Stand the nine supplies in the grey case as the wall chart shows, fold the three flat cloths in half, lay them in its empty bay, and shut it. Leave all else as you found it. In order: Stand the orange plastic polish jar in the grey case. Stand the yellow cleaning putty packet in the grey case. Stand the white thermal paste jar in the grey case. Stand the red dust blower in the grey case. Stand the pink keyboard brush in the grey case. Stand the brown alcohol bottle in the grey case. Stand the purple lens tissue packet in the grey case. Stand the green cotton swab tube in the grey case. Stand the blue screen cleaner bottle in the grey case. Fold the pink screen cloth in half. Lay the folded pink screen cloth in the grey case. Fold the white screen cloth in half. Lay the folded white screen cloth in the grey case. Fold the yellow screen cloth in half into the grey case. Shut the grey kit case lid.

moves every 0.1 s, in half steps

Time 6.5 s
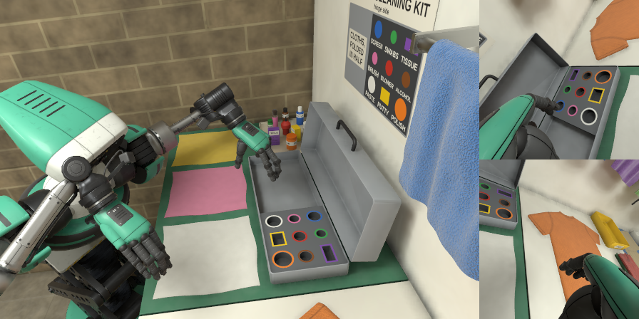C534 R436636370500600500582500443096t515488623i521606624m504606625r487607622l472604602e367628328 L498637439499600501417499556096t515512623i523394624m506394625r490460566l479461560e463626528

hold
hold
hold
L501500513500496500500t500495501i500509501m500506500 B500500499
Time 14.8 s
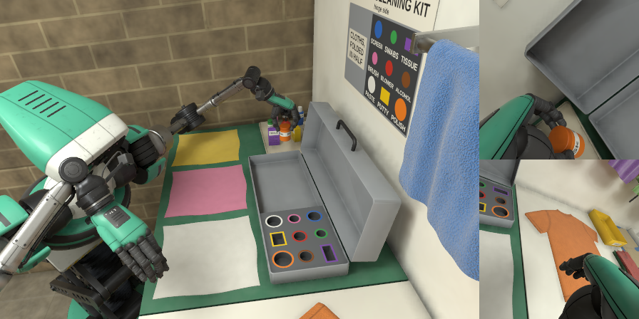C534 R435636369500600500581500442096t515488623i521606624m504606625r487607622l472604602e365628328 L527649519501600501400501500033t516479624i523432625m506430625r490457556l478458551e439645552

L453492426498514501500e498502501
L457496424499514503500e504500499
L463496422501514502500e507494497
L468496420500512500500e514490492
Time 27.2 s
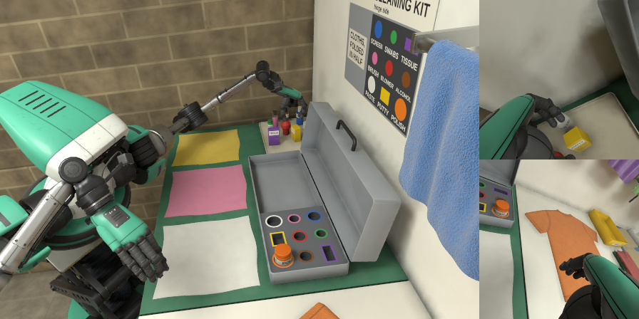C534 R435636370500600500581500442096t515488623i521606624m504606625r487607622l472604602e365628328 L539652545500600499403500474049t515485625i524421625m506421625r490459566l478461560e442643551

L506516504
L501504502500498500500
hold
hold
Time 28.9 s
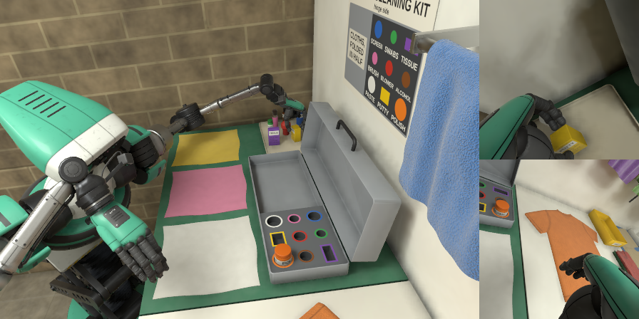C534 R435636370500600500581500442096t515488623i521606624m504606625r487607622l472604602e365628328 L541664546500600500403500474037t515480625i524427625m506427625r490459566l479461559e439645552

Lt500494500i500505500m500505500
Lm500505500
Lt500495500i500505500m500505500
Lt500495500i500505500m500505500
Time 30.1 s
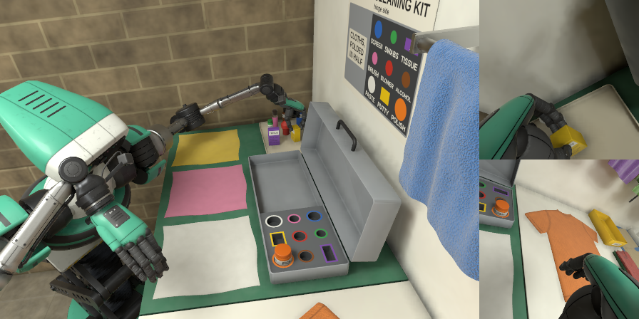C534 R435636370500600500581500442096t515488623i521606624m504606625r487607622l472604602e365628328 L541664546500600500403500474022t515471624i523435626m506435625r490459562l479461556e439645552

Lm500506498r500500497l500500498
Lt501488497i500506498l500500498
L498498501r500499497l500499498
L497486499
L497472499
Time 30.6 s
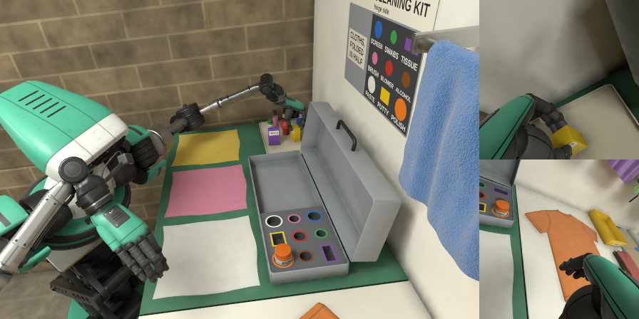C534 R435636370500600500581500442096t515488623i521606624m504606625r487607622l472604602e365628328 L541663546500600500403500474021t515472624i524435625m506435625r490459558l479460552e439645552

L499456498r499499499l500499499
L497446497
L493440488
L484444476r500499499l500499499
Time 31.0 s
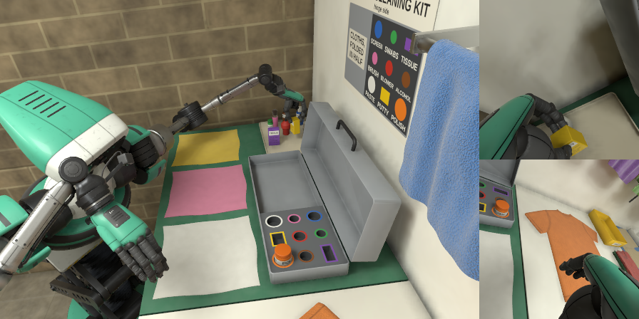C534 R435636370500600500581500442096t515488623i521606624m504606625r487607622l472604602e365628328 L540653545500600500403500474021t515472624i524435625m507435625r490458557l478459552e442643550

L474458456500504500500
L466474442500506500500e497506503
L462488431500506500500e493510505
L460494426500506500500e491508506
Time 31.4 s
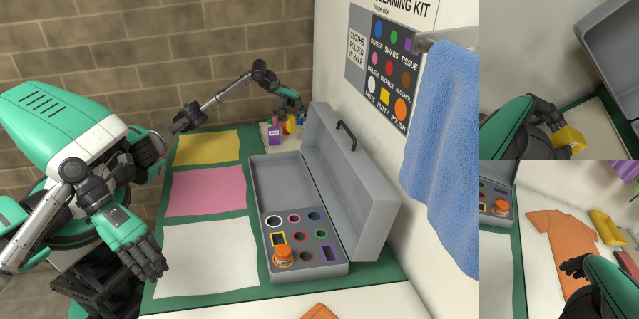C534 R435636370500600500581500442096t515488623i521606624m504606625r487607622l472604602e365629328 L534647534501600500403501477021t515472624i524435625m507435625r490457556l478458551e442643551

L457496424500506500500e493504505
L455496425498506501500e497502503
L457498424498506501500e503502501
L460498421499506503500e504498499
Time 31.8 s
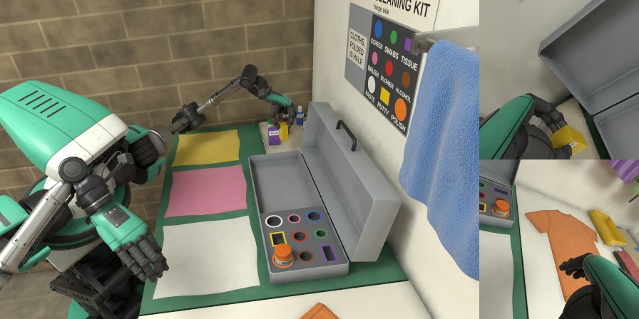C534 R435636370500600500581500442096t515488623i521606624m504606625r487607622l472604602e365628328 L525646518501600500402501481021t515472624i524435625m507435625r490457556l478458551e440644551

L464498420499506503500e513494495
L468496420498506501500e519490493
L473500420e521490487
L478500416500504500500
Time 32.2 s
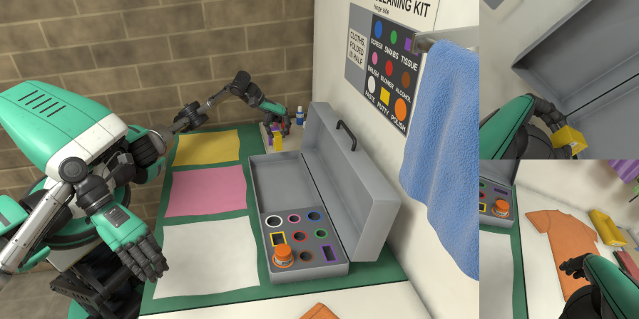C534 R435636370500600500581500442096t515488623i521606624m504606625r487607622l472604602e365628328 L519646504501600500401501484021t515472624i524435625m507435625r490457556l478458551e443643550

L483502414
L486500415
L488502415498504501500
L490502414
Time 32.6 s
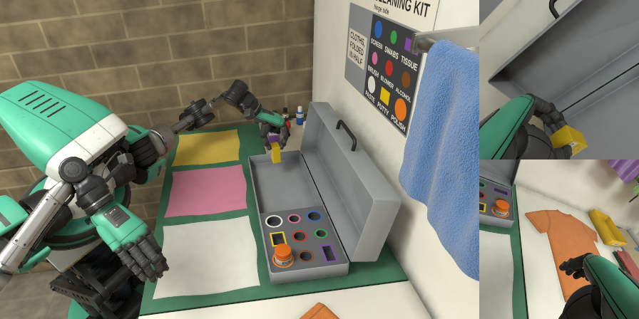C534 R435636370500600500581500442096t515488623i521606624m504606625r487607622l472604602e365628328 L515646484501600500401501486021t515472624i524435625m507435625r490457556l478458551e450638545

L490502414498504501500
L490502414
L490502414500504500500e540472454
L490502414e538470450
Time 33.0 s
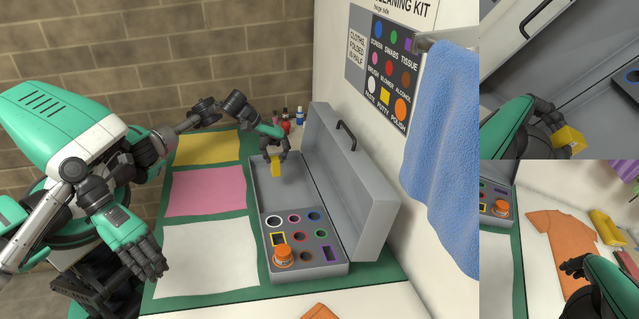C534 R435636370500600500581500442096t515488623i521606624m504606625r487607622l472604602e365628328 L513647466500600500401501489021t515472624i524435625m507435625r490457556l478458551e459633536

L488502415500502500500e536470449
L488504415498502501500
L490502414498504501500
L490500414
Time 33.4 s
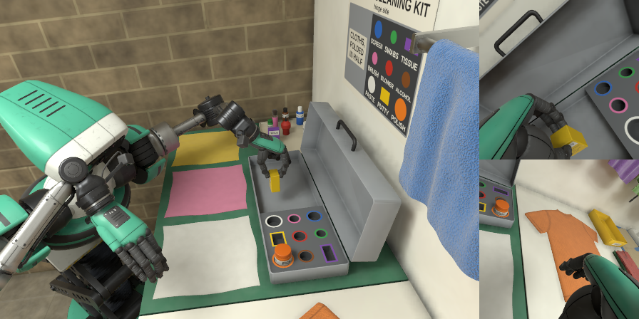C534 R435636369500600500581500442096t515488623i521606624m504606625r487607622l472604602e365628328 L511648448500600500400500490021t515472624i524435625m507435625r490457556l478458551e467628525

L488500415500504500500
L488502415e525476432
L490506416
L492506415499502498500
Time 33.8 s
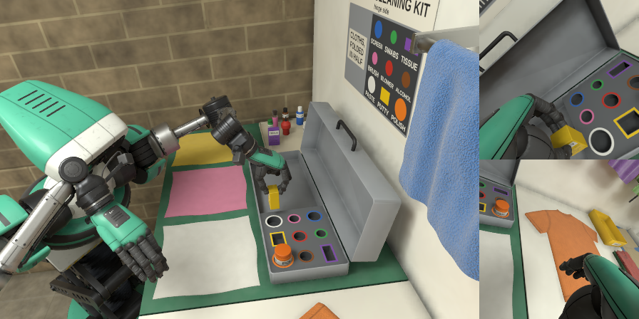C534 R435636370500600499581500442096t515488623i521606624m504606625r487607622l472604602e365628328 L509649430500600500400500492021t515472624i524435625m507435625r490457556l478458551e472623510

L497512415
L497516417
L499516427
L502516439e505492447
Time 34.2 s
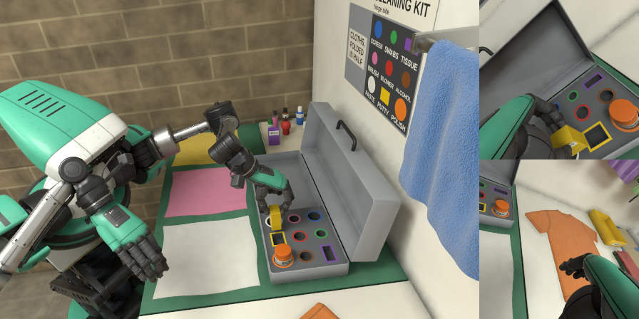C534 R435636369500600500581500442096t515488623i521606624m504606625r487607622l472604602e365628328 L508652413500600501400500493021t515472624i524435625m507435625r490457556l478458551e476622495

L503512454
L500508468
L500502483
hold
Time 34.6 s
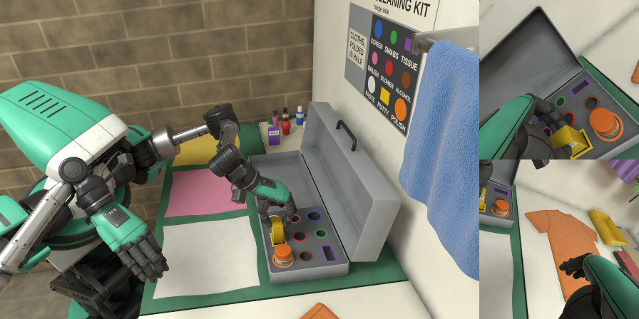C534 R435636369500600500581500442096t515488623i521606624m504606625r487607622l472604602e365628328 L508654406500600501400501493021t515472624i524435625m507435625r490457556l478458551e476621488

hold
hold
hold
L501502502
L501504504
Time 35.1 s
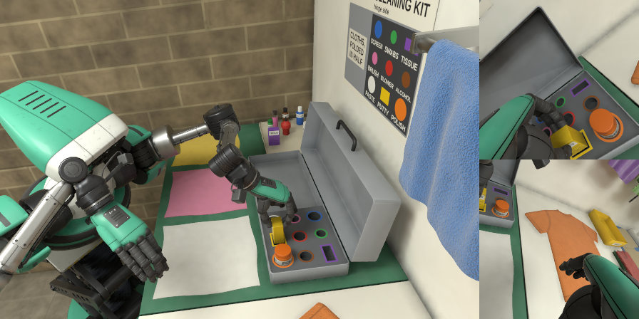C534 R435636369500600500581500442096t515488623i521606624m504606625r487607622l472604602e365628328 L509654406501600500400501493021t515472624i524435625m507435625r490457556l478458551e476621488

L501508504
L501508502t502488497
L501510502
L500510500
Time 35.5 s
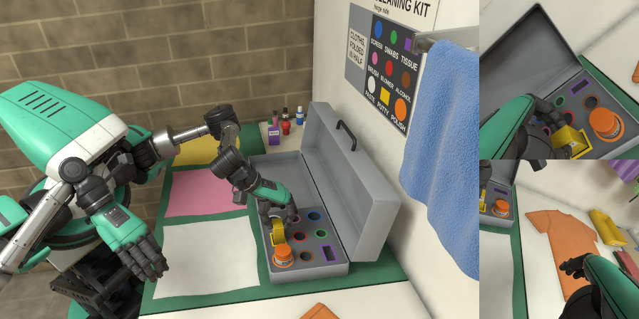C534 R435636369500600500581500442096t515488623i521606624m504606625r487607622l472604602e365628328 L509656406501600500400501493021t515472625i524435625m507435625r490457556l478458551e476622489

L498512501
L498512501
L500510500
L500510500
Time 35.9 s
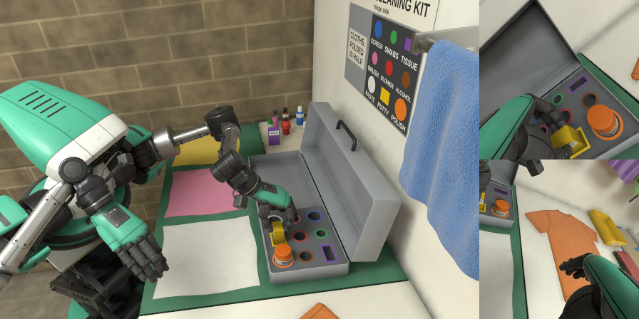C534 R435636369500600500581500442096t515488623i521606624m504606625r487607622l472604602e365628328 L509659406501600500400501493022t516472625i524435625m507435625r490457556l478458551e476623489

L500510500
L500510500
L500510500
L500510500
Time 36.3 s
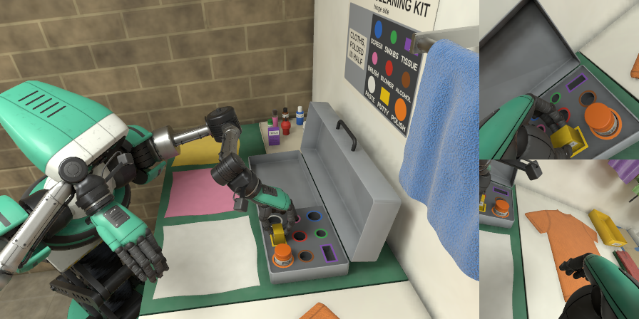C534 R435636369500600500581500442096t515488623i521606624m504606625r487607622l472604602e365628328 L509660406501600500400501493021t516472625i524435625m507435625r490457556l478458551e476624489

L500498500
hold
hold
hold
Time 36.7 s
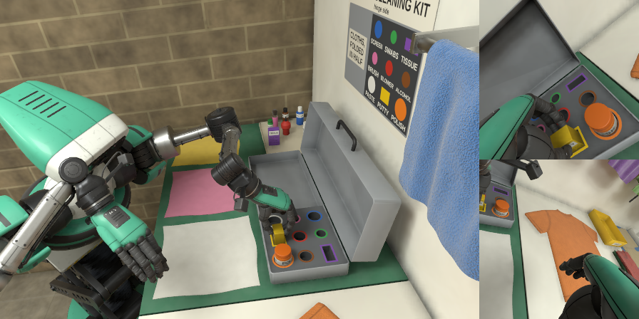C534 R435636369500600500581500442096t515488623i521606624m504606625r487607622l472604602e365628328 L509660406501600500400501493021t516472624i524435625m507435625r490457556l478458551e477624489

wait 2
Lt501491498i499505499m499505498
L499500503t500496499i500502499m500502499
Lt500501500i500499500m500499500
Lt500501500i500499500
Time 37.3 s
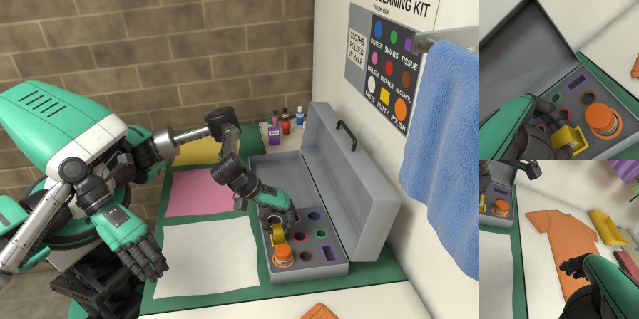C534 R435636369500600500581500442096t515488623i521606624m504606625r487607622l472604602e365628328 L509660406501600500400501493023t515473625i524434625m506434625r490457556l478458551e476624490

L500500500t500502500i500498500m500498500
Lt500502500i500498500m500498500
Lt500505500i500495500m500495500r500500501l500500501
Lt500509500i500490500m500490500r500500503l500502504
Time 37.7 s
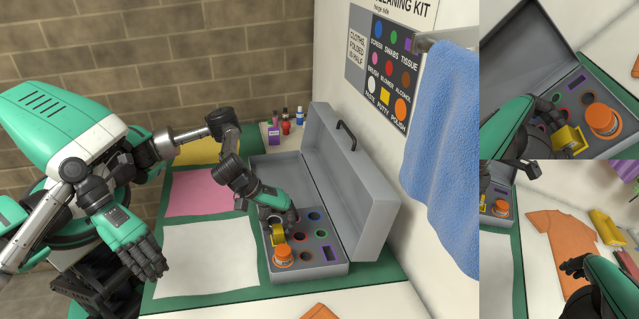C534 R435636370500600500581500442096t515488623i521606624m504606625r487607622l472604602e365628328 L509661406501600500400501493032t515477625i524430625m506430626r490457557l478458551e477624489

Lt500511500i500489500m500489500r500501504l500501503
Lr500502506l501502505
Lr500502505l500500503
Lr500499503l500500503
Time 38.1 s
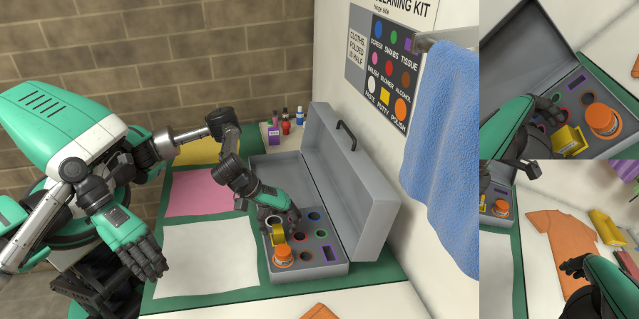C534 R435636370500600500581500442096t515488623i521606624m504606625r487607622l472604602e365628328 L509660406501600500400501493051t515486625i524420625m506420626r490459563l478460557e477624489

Lr500500502
Lr500500502l501500502
hold
Lr500501501
Ll500501501
L500498500
L498488501
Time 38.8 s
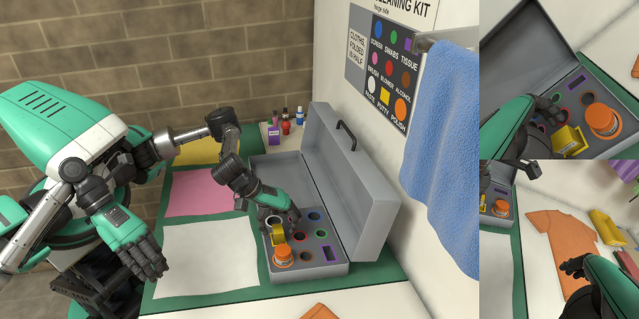C534 R435636370500600500581500442096t515488623i521606624m504606625r487607622l472604602e365628328 L509660406501600500400501493051t515487625i524420625m506420626r490460566l478461560e476624489

L498474501
L499456503
L500446506499500503500
L501448523499498503500
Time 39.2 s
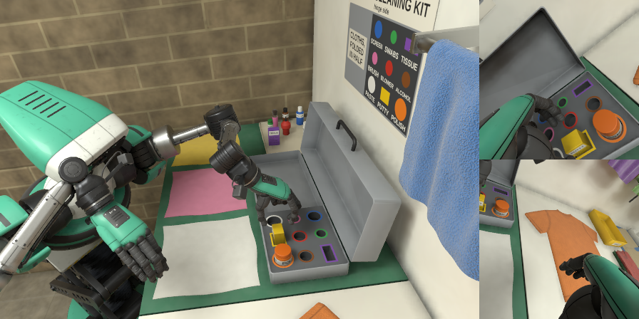C534 R435636369500600500581500442096t515488623i521606624m504606625r487607622l472604602e365628328 L509651407500600500400500493051t515487625i524420625m506420626r490460566l478461560e476622489

L502458544500496500500
L503474568500494500500e495496553
L505488582500494500500e489502571
L506496590500494500500
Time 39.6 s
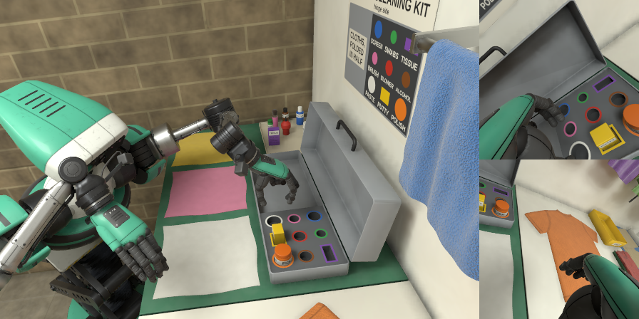C534 R435636370500600500581500442096t515488623i521606624m504606625r487607622l472604602e365628328 L510647422500600499401500489051t515487625i524420625m506420626r490460566l478461560e475621499

L506498590502494499500
L506496590501492502500
L504496591501492502500
L504496591500492500500
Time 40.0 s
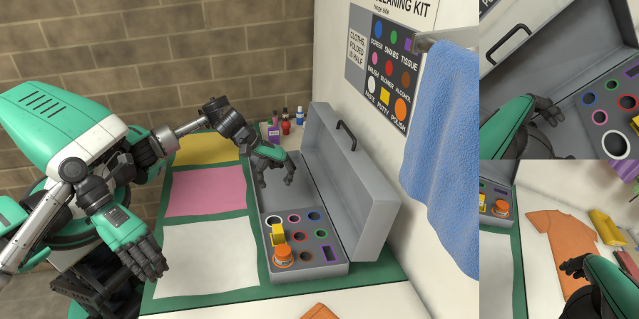C534 R435636369500600500581500442096t515488623i521606624m504606625r487607622l472604602e365628328 L511646440500600499401500484051t515487625i524420625m506420626r490460566l478461560e471625515

L504496591502492499500
L506498590503494501500
L506498590501494502500
L504496591500492500500
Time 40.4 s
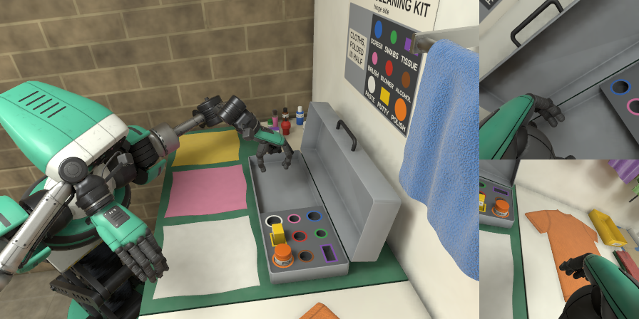C534 R435636369500600500581500442096t515488623i521606624m504606625r487607622l472604602e365628328 L512646459500600499402500479051t515487625i524420625m506420626r490460566l478461560e465630528

L504496591500492500500
L503496589502492499500
L505498588502494499500
L506498590501494502500
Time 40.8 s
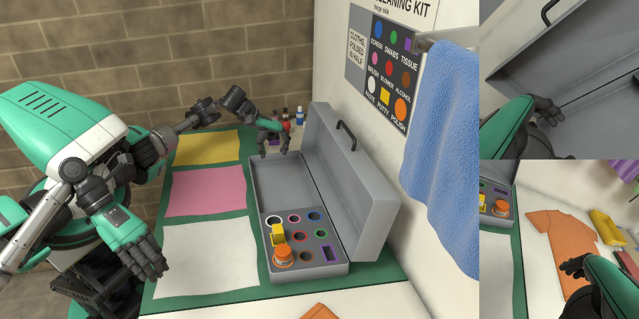C534 R435636369500600500581500442096t515488623i521606624m504606625r487607622l472604602e365628328 L513646478500600500403500474051t515487625i524420625m506420626r490460566l478461560e457635539

L506498590501492502500
L506496590500492500500
L508498590502492499500
L514498589502492499500
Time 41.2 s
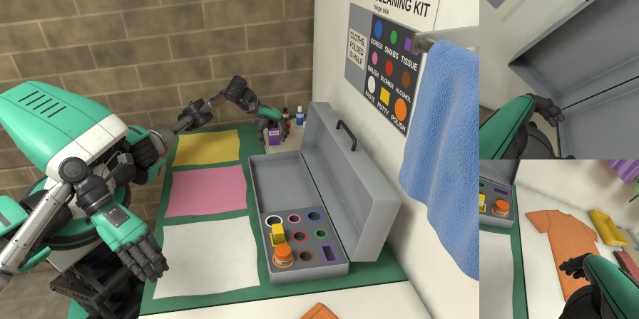C534 R435636370500600500581500442096t515488623i521606624m504606625r487607622l472604602e365628328 L515645496500600500405500469051t515487625i524420625m506420626r490460566l478461560e448640547

L519500587500490500500e473520519
L525500585500486500500e480518514
L529502583500484500500e487512510
L532500582502484499500e490506508
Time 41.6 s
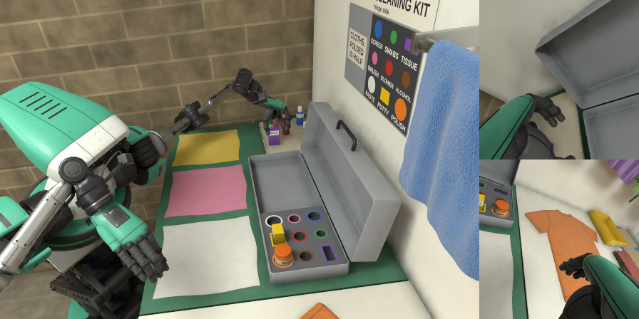C534 R435636369500600500581500442096t515488623i521606624m504606625r487607622l472604602e365629328 L520645514499600499408499460051t515487625i524420625m506420626r490460566l478461560e443643550

L535502583502484499500e494504507
L537502582502484499500e499500503
L539502581500484500500
L540504579502484499500
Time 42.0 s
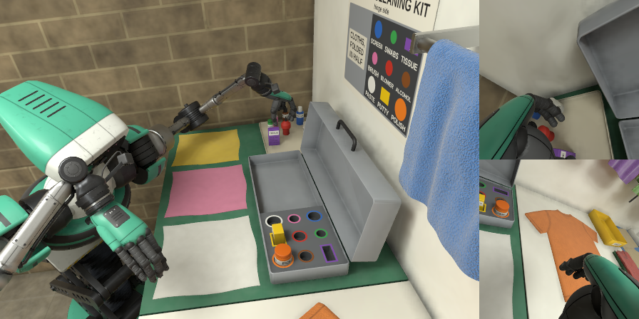C534 R435636370500600500581500442096t515488623i521606624m504606625r487607622l472604602e365628328 L528646531499600499414499450051t515487625i524420625m506420626r490460566l478461560e442643550

L545504575502484499500
L553504567501482497500
L560506560501480497500
L568508553502480499500
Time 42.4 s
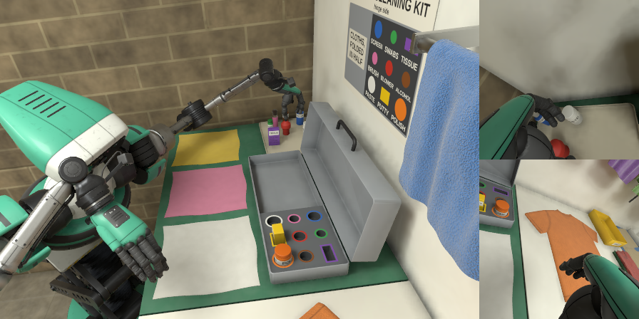C534 R435636370500600500581500442096t515488623i521606624m504606625r487607622l472604602e365628328 L540647545499600499421499439051t515487625i524420625m506420626r490460566l478461560e446640548

L572510545502480499500
L563518533501482497500
L548524524501488497500
L531528513501494497500
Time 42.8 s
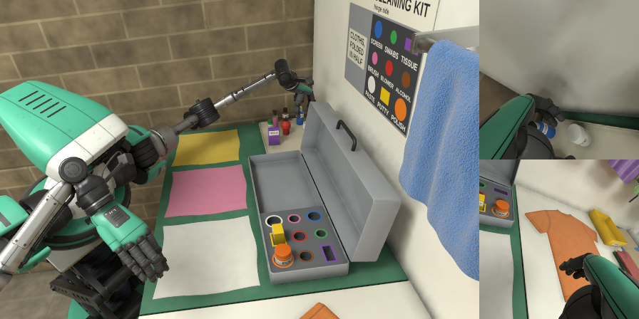C534 R435636370500600500581500442096t515488623i521606624m504606625r487607622l472604602e365628328 L551651552499600499428499431051t515487625i524420625m506420626r490460566l478461560e455636541

L517526506
L507518502
hold
hold
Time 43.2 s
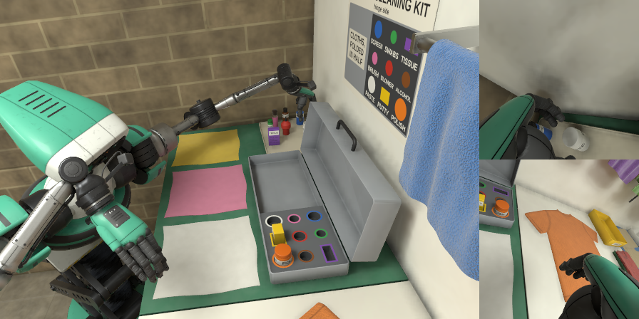C534 R435636370500600500581500442096t515488623i521606624m504606625r487607622l472604602e365628328 L553655552500600500428500431051t515487625i524420625m506420626r490460566l478461560e455637540

hold
L503506501
L506514504
L507522508
L508528510
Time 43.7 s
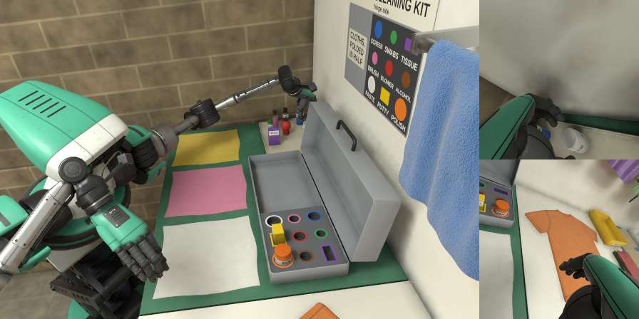C534 R435636370500600500581500442096t515488623i521606624m504606625r487607622l472604602e365628328 L554657553500600500428500431051t515487625i524420625m506420626r490460566l478461560e455637540

L505532507
L501532504
L501526502
L500520500
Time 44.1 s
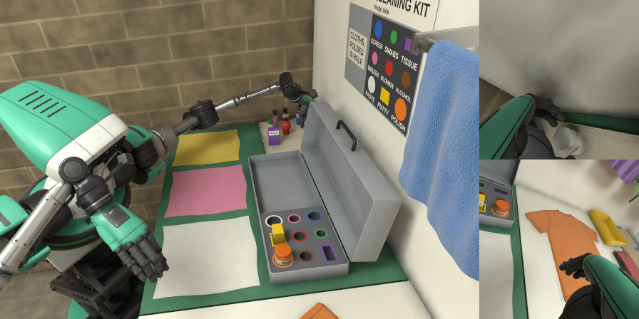C534 R435636370500600500581500442096t515488623i521606624m504606625r487607622l472604602e365628328 L555664554500600500428500431051t515487625i524420625m506420626r490460566l478461560e454638541

L500510500
hold
hold
Lt500497500i499503500m500503500
Lt500495500i499505500m500505500
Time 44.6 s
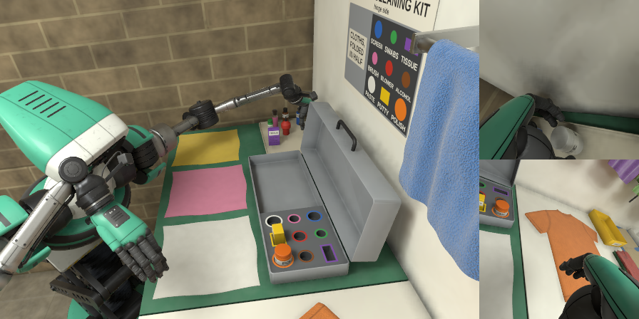C534 R435636370500600500581500442096t515488623i521606624m504606625r487607622l472604602e365628328 L555665554500600500428500431050t515486625i524421625m506421626r490460566l478461560e454639542

Lt500495500i500505500m500505500
Lt500495500i500505500m500505500
Lt500496500i500505500m500506500
Lt500496500i500505500m500506500
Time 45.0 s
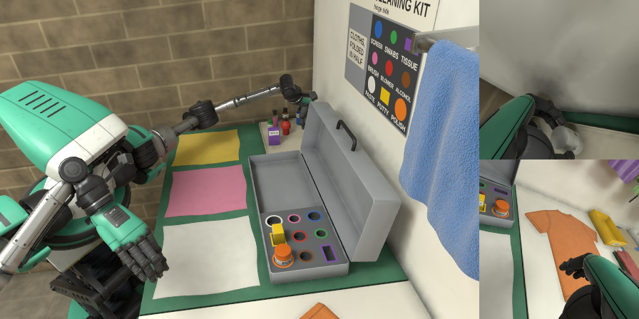C534 R435636370500600500581500442096t515488623i521606624m504606625r487607622l472604602e365628328 L555665554500600500428500431037t516480625i524428625m506428626r490460566l478461560e454639542

Lt499495500i500505500m500506500
Lt499495500i500505500m500506500
Lt500500499i500505500m500501500
Li500506500m500500499
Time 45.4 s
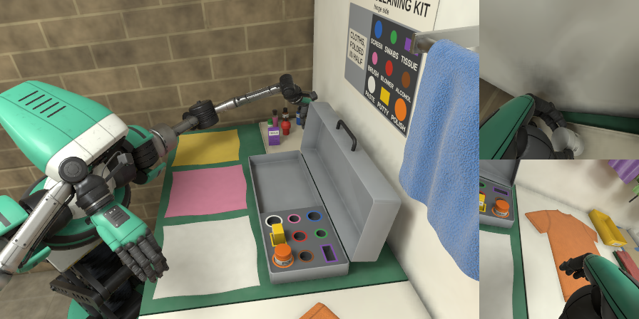C534 R435636370500600500581500442096t515488623i521606624m504606625r487607622l472604602e365628328 L555665554500600500428500431030t515478625i524433626m506432626r490460566l478461560e454638542

Lt500493499i500501500m500504499
Lt501487498i499502499m500506498r500499498l501500498
Lt501489499i499501499m500504499r500500497
Li499503498m500505498r500500497l501500497
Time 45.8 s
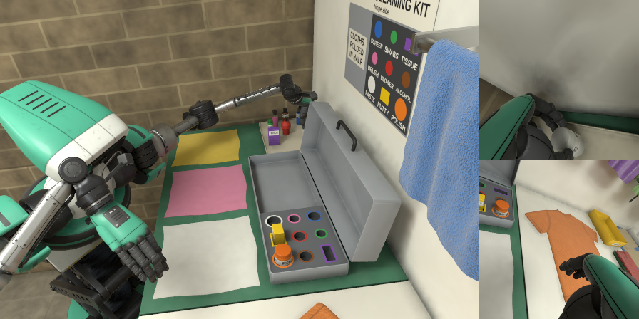C534 R435636370500600500581500442096t515488623i521606624m504606625r487607622l472604602e365628328 L555665554500600500428500431029t515477624i524433626m507433626r490460564l479461558e454638542

Lt500490498i500504499r500500497
Lr500500497l501500497
Lr500500497
L500498500
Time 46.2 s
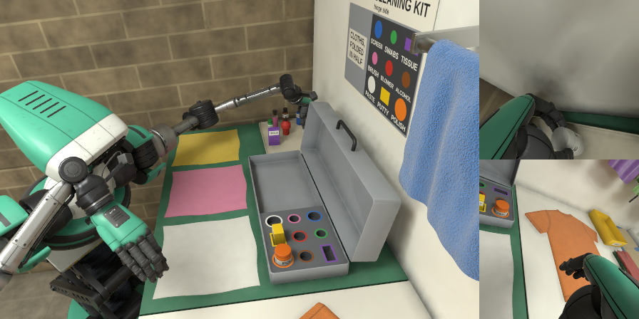C534 R435636370500600500581500442096t515488623i521606624m504606625r487607622l472604602e365628328 L555665554500600500428500431028t515476625i524433626m507433626r490460560l479461555e454639542

L499488498m499506498r500499497l500499498
L499474498
L497456499
L496442495502500499500r499499499l500499499
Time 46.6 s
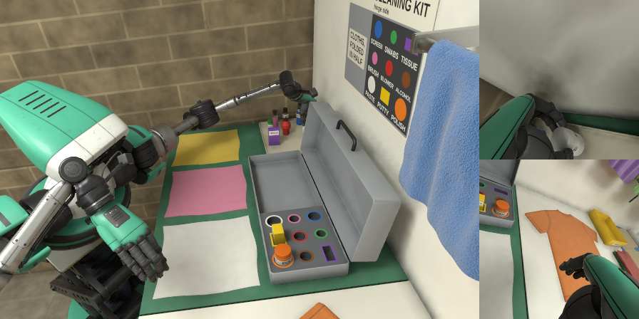C534 R435636370500600500581500442096t515488623i521606624m504606625r487607622l472604602e365628328 L555661554500600500428500431028t515476625i524433626m506433626r491459558l479460553e455638541

L489436489
L482438481l500499499
L470452469500506500500t501489498i499505499m500507498r500499499l500499499
L459468456500514500500t501488497
